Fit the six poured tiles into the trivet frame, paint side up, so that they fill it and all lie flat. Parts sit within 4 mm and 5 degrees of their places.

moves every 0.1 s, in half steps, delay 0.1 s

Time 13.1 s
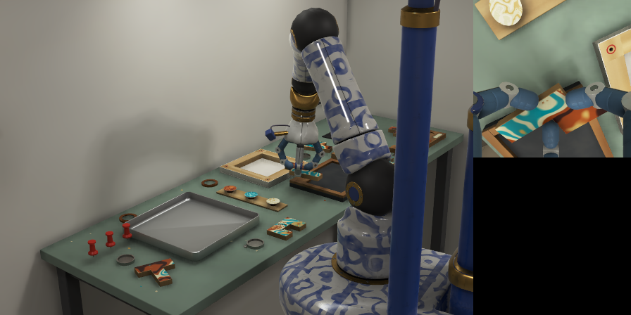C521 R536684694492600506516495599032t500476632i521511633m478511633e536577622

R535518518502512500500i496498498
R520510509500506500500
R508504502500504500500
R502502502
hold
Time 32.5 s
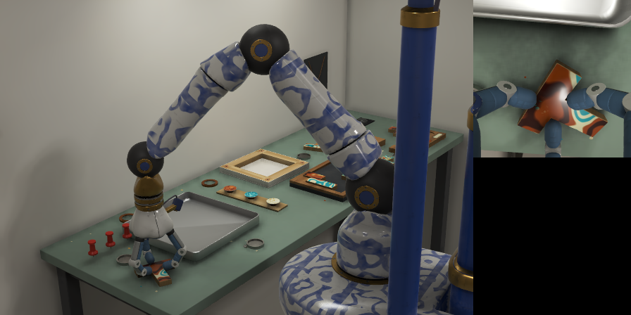C521 R449696596500600501543500410033t500474633i521513633m481512633e509579596

R500478500
R500476500
R500484502
hold
R500498500
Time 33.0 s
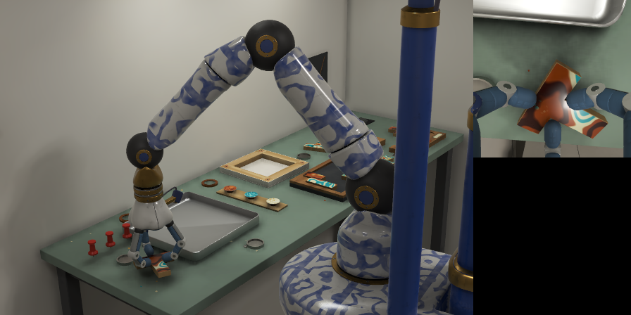C521 R449691596500600500543500410033t500474633i521513633m481512632e512577596

hold
R502498500
R510486509500506500500
R521474519500514500500
R540466534500528500500
R557466549500540500500
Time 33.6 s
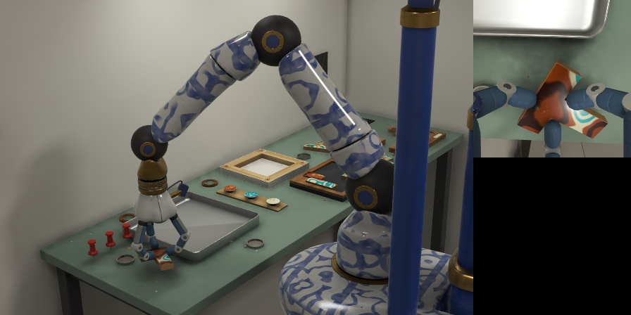C521 R452687599500600500535500406033t500474633i521513633m481512632e515575596

R573474562500548500500i498496498m501498500
R582484571500556498500m501497500
R588492575500560498500t500504498i497496498
R588498575502560498500m501497499
R588500575502560498500i497496498
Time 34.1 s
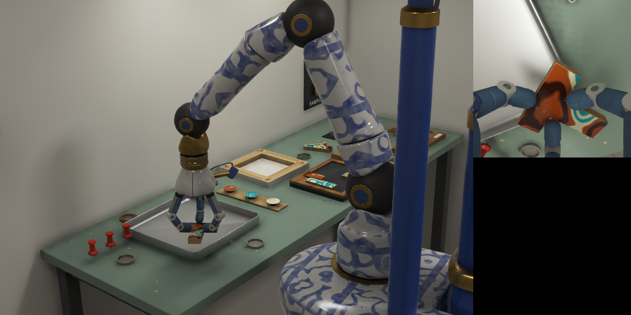C521 R474682618500600501485500401033t500474633i521512633m481512633e530567595

R588500575500560498500
R588500575500560496500
R586500575500560496500
R586500575500560498500
R588498577502560498500
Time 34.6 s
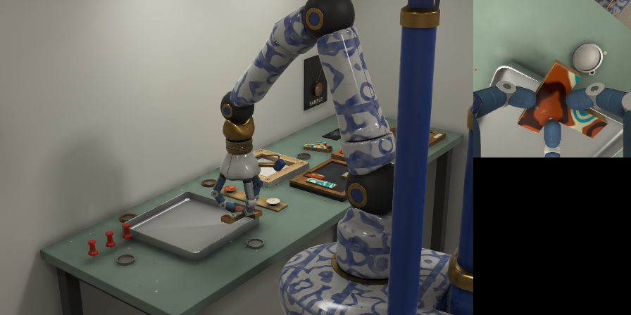C521 R499682638501600500432501426033t500474633i521512633m480512633e540564596

R588498575502560496500
R586500575500558496500
R586500577500558498500
R586500575502560498500
R586500575502560498500
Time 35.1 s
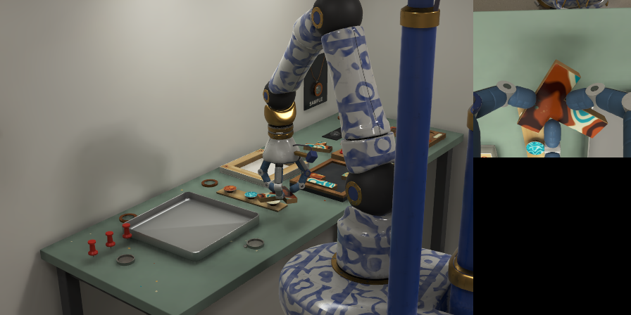C521 R524682659502600499403501476033t500474633i521512633m480512633e545565603

R586500575500560498500
R588500577500560498500
R588502575500558498500
R584510573500558498500
R578518568500554498500e501536558
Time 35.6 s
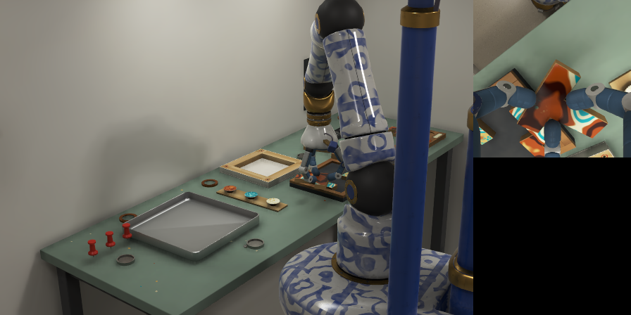C521 R546682678502600497404502528033t500474633i521512633m480512633e548570615

R565522556500544498500
R550522543502534498500
R535518528502524498500
R519512515502512500500
R506506506502504500500
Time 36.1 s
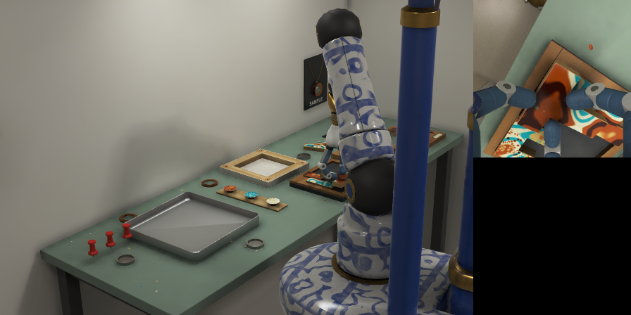C521 R563688692501600496423504563033t500474633i521512633m480512633e549579628

hold
hold
hold
R498500500502502496500
R498500502504502494500
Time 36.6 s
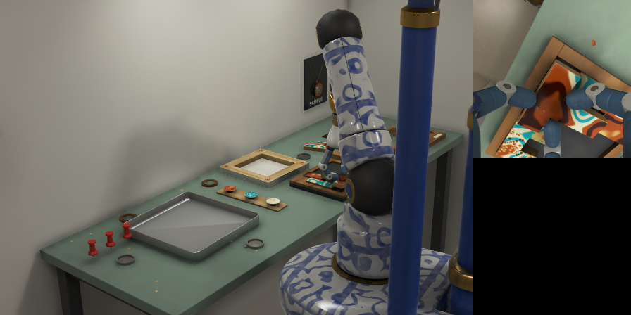C521 R564688692502600497423503564033t500474633i521512633m480512633e549579629

R498502500504502496500
R500504500
R500508500
R500510500
R500508498
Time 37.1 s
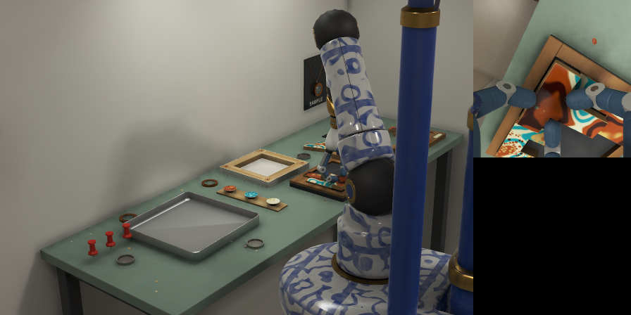C521 R563690693504600499424504565033t500474633i521512633m480512633e548579629

R500504498
R500504498
hold
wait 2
Rt500502498i499498499m501498499
Rt500499500i499500500m501500500
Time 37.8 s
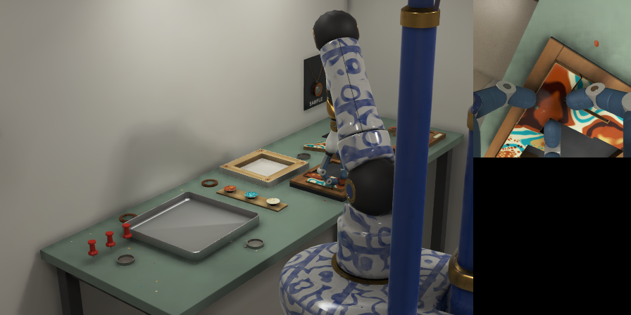C521 R563691692504600499424504565033t500474633i521512633m480512633e548580629

Ri501501500m499501500
Rt500498500i502501500m498501500
Rt500497500i503502500m497502500
Rt500494501i506503500m492504500
Rt500496500
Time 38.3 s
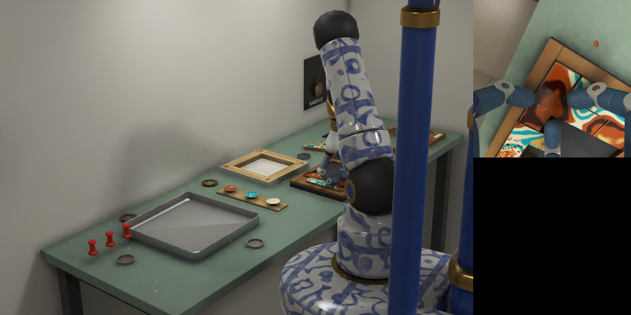C521 R563691692504600499424504565037t500472633i522513633m479513633e548580629

Ri504502500
Rt500500499m498501499
hold
hold
hold
R500490500
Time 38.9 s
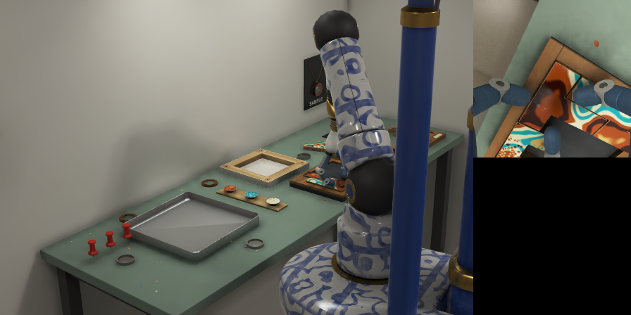C521 R563691692504600499424504565048t500468633i527516633m472516632e548580629

R500480500
R500470500
R500462500
R500456500
R500454500
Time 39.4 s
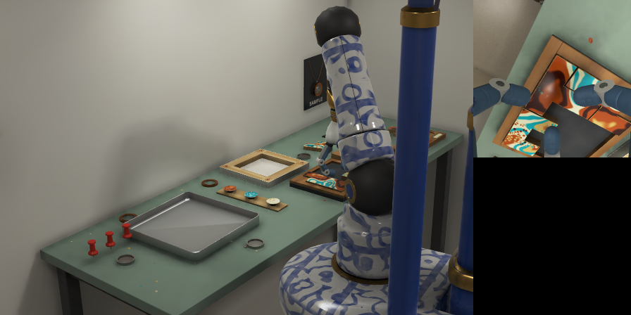C521 R564684692504600499424504565048t500468633i527516633m472516632e548577626

R500462502
R500474500
R500486500
hold
hold
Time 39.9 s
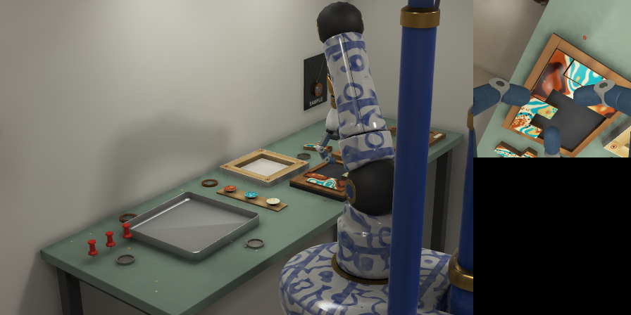C521 R564676692504600499424504565048t500468633i527516633m472516632e549574623

hold
B500498500
B499494500
B498488500
B497482500
B496477500
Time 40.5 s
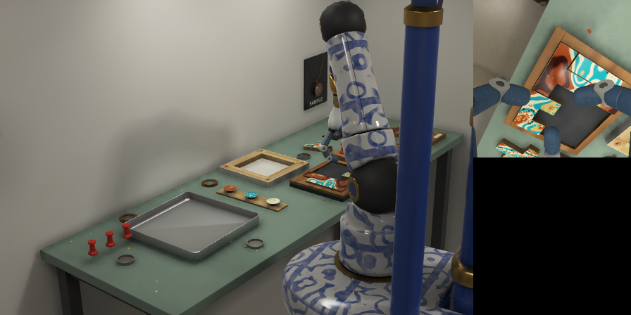C521 R566676695504600499424504565048t500468633i527516633m472516632e551574625

B496471500
B495466500
B494462500
B493458500
B493455500
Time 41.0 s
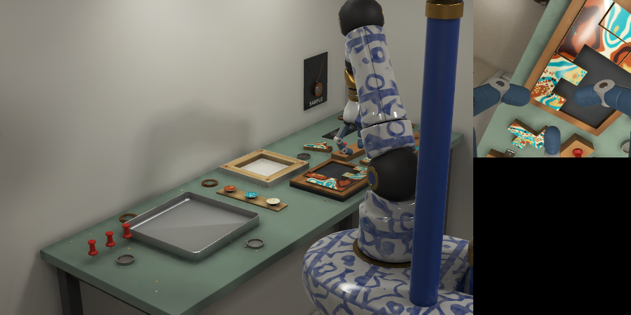C521 R578676709504600499424504565048t500468633i527516633m472516632e562574638

B493453500
B493452500
B493451500
B492451500
B492452500
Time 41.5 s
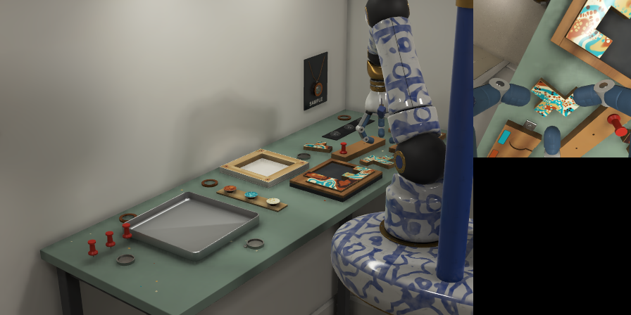C521 R596676729504600499424504565048t500468633i527516633m472516632e580574658

B493454500
B494456500
B494459500
B494463500
B495468500
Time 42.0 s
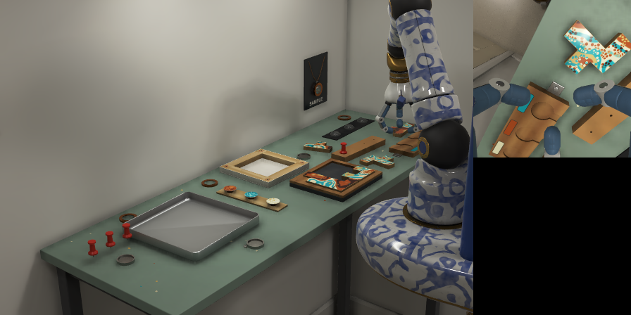C521 R613676748504600499424504565048t500468633i527516633m472516632e596574677

B496472500
B497477500
B497483500
B498490500
hold
